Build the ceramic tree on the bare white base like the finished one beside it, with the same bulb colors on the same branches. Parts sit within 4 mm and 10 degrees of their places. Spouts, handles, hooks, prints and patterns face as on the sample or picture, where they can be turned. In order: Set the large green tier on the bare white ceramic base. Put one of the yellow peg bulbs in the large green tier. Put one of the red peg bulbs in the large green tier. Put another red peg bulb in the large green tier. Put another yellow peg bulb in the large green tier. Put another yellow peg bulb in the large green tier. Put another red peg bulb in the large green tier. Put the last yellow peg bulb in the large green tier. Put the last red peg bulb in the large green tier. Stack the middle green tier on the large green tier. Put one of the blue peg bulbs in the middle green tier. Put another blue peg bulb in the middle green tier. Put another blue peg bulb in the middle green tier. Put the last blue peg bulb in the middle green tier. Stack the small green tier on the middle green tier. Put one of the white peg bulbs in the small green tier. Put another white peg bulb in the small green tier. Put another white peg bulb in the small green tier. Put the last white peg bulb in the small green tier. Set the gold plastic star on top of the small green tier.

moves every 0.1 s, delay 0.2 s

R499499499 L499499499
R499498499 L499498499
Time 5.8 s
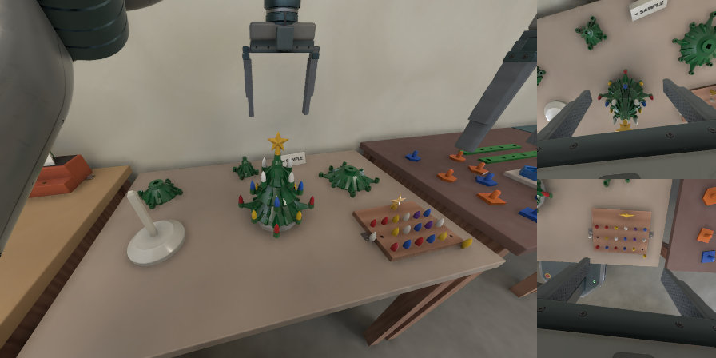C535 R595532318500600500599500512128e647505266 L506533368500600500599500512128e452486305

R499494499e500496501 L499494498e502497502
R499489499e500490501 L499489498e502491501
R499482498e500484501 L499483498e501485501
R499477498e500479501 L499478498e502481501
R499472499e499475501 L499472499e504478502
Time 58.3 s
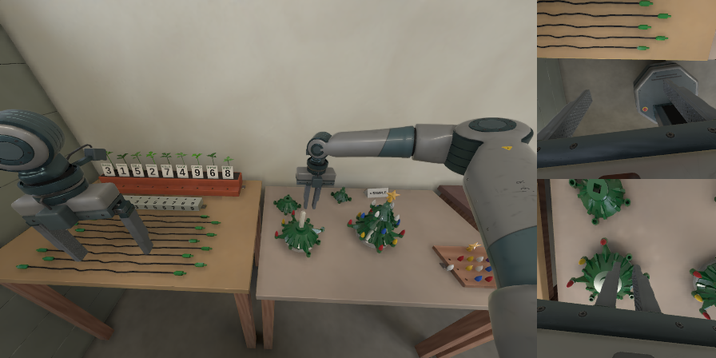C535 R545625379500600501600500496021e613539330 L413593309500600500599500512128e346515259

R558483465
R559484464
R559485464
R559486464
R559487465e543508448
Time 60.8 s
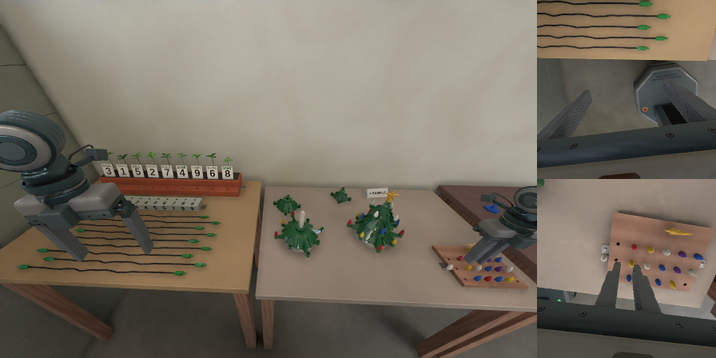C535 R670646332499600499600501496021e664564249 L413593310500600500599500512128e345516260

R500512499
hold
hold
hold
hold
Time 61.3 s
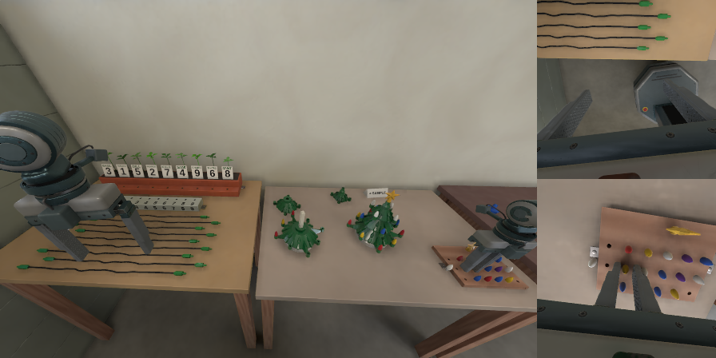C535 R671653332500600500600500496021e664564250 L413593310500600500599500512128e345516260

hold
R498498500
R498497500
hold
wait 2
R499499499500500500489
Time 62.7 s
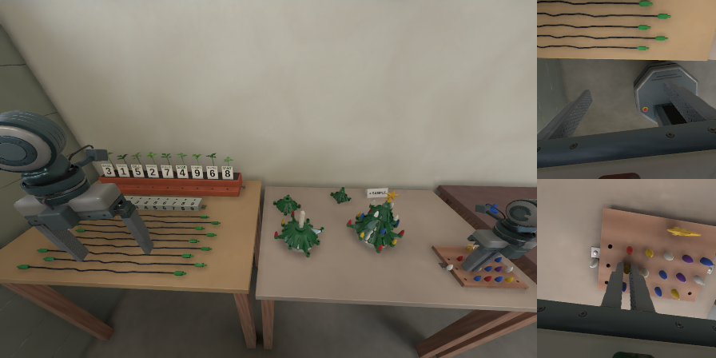C535 R671652332500600500600500496011e664564250 L413593310500600500599500512128e345515260

R465465503500502500500
R449469505500504500500
R440473507500505500500
R436478507500506500500
R434481507500506501500
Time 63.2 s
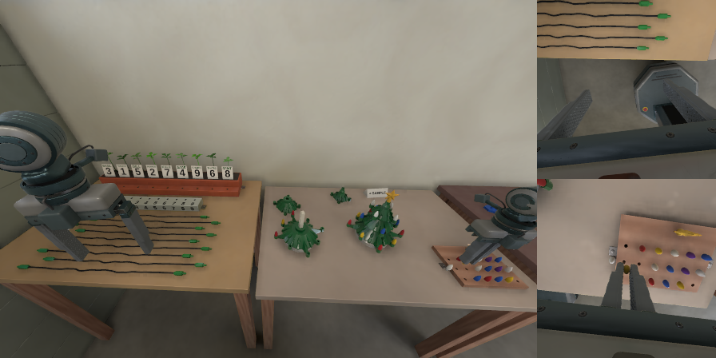C535 R659640334500600500600500493012e664563250 L413593310500600500599500512128e345516260

R434483507500506501500
R433484506500507501500
R432486506500507501500
R432487507500508501500
R432489507500508501500
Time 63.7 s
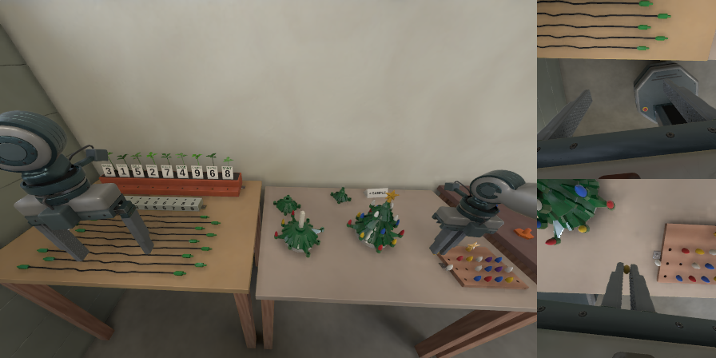C535 R632633337501600500599499483012e663558260 L413593310500600500599500512128e346515260

R432491507500509501500
R432493507500509501500
R432494507500509501500e478480554
R431496507500509501500e475479555
R432497507500509501500e471479556
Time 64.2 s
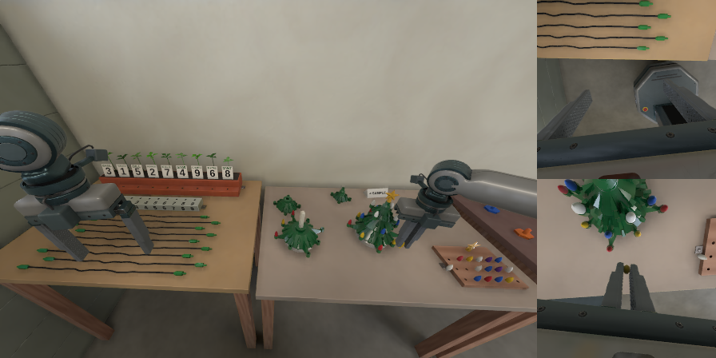C535 R603629340501600500596499471012e657552279 L413593310500600500599500512128e346515260

R432499507500509501500
R432501507500509501500
R432503506500508501500
R432504506500508501500e455489555
R432506507500508501500e450490554
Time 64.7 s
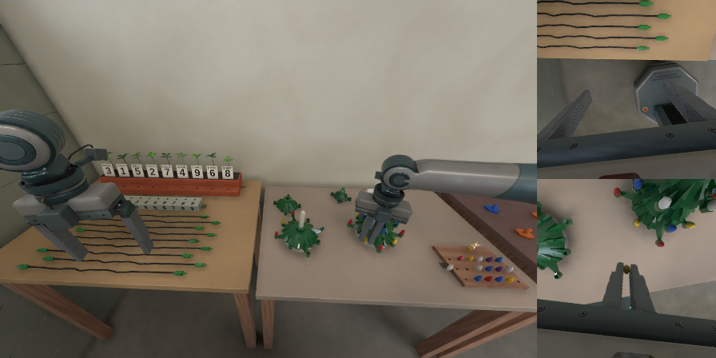C535 R574628344501600500591499459012e643544303 L413593310500600500599500512128e346515259

R432507507500508501500
R432509507500507501500
R433509507501506501500
R434510507501506501500
R435509506501505501500e440503537
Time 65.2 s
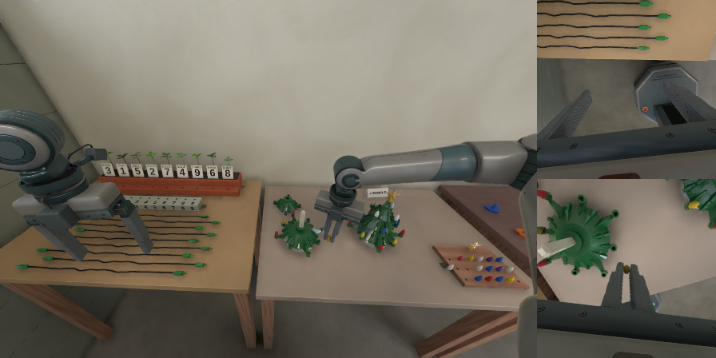C535 R545631347500600499586499449012e621541325 L413593310500600500599500512128e346515259

R444508505500504501500e445502530
R456506504500503500500e457502522
R474504502
hold
hold
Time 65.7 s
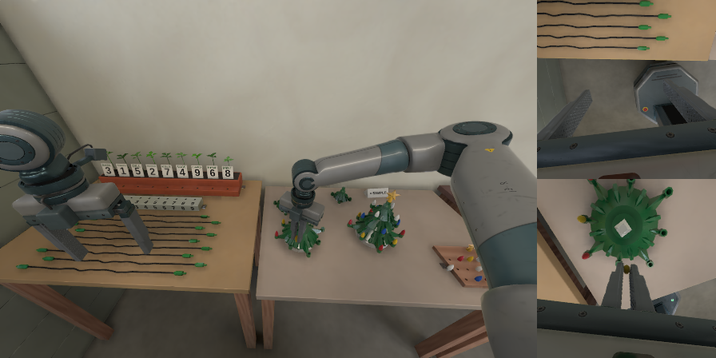C535 R522635350501600500582499443012e600542337 L414593310500600500599500512128e346515259

hold
hold
hold
hold
hold
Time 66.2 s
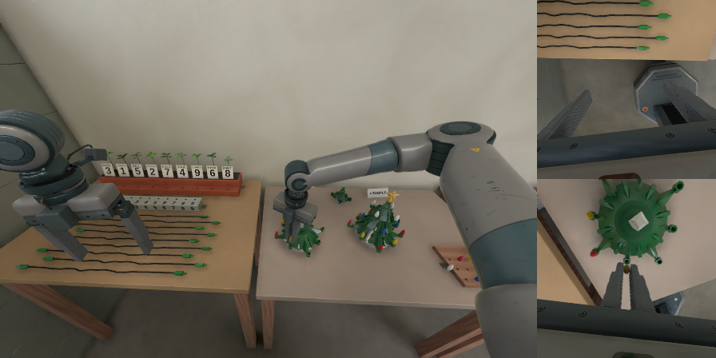C535 R520636350500600500582499443012e599543338 L413593310500600500599500512128e346515259

R502499499
R503500499
hold
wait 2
R500506499
R499512499
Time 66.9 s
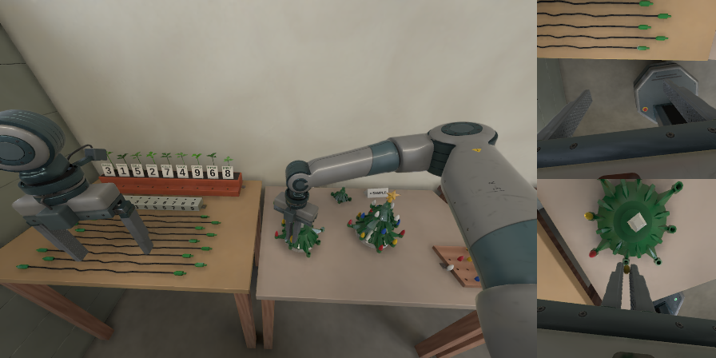C535 R520636350500600500582500443012e600543338 L413593310500600500599500512128e346515259

R499518499
R500518500
R501515499
R501511499
R501506499
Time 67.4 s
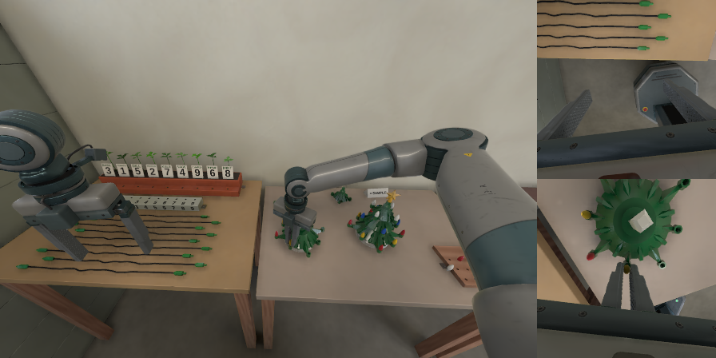C535 R520642350501600500582499443012e599547338 L413593310500600500599500512128e346515259

hold
R501501499
hold
hold
hold
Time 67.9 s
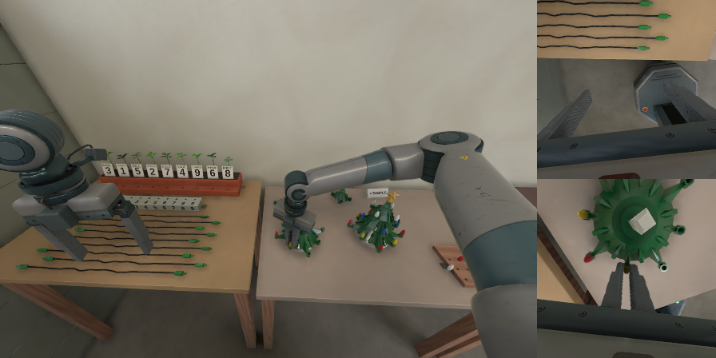C535 R520644350500600500582499443012e599548339 L413593310500600500599500512128e346515259

R500499499500500501510
hold
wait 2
R501497500
R501487500
R503474499e502483497
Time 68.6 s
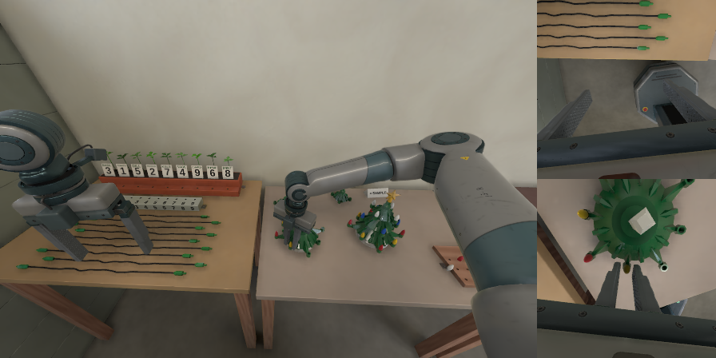C535 R520644350500600500582500443022e599548338 L413593310500600500599500512128e346515259

R515467496500499500500
R531466492500498499500
R548473489500497500500
R559480487500496500500
R565487485500495500500e560497461
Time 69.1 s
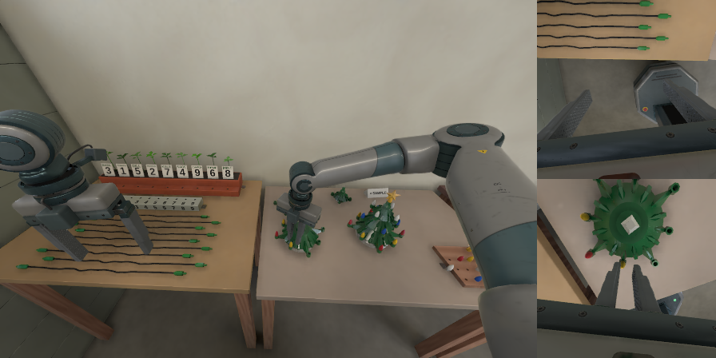C535 R526634349500600500583500444022e608541333 L414593310500600500599500512128e346515259

R567491484500494499500e557499458
R568493484500494499500e557502453
R568495484500494499500e554506450
R568496485500493500500e553509445
R568497485499492500500
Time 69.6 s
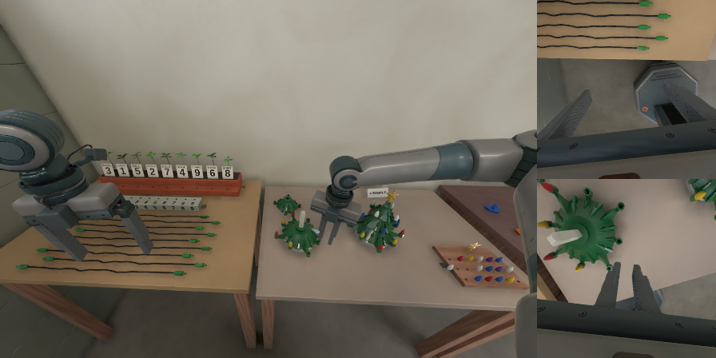C535 R553629343500600500587500451022e634541314 L413593310500600500599500512128e346515259

R568498485500492499500
R568499484500492499500
R567500484500492499500
R567499486500492499500
R568500490500492499500
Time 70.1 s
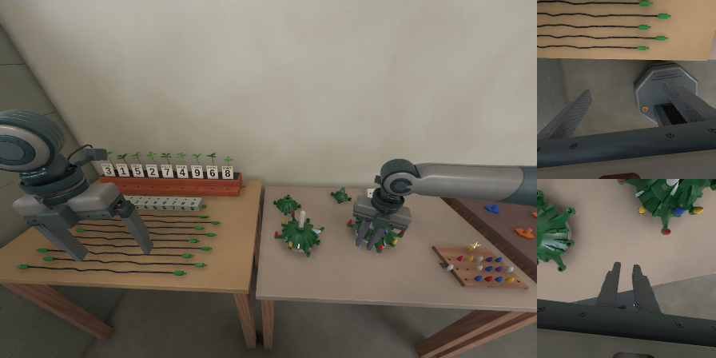C535 R582628337499600500592501461022e654548287 L413593310500600500599500512128e346515259

R569500494500492499500
R569501499500491499500
R568501503500491499500
R568501505500491499500
R568502506500492499500
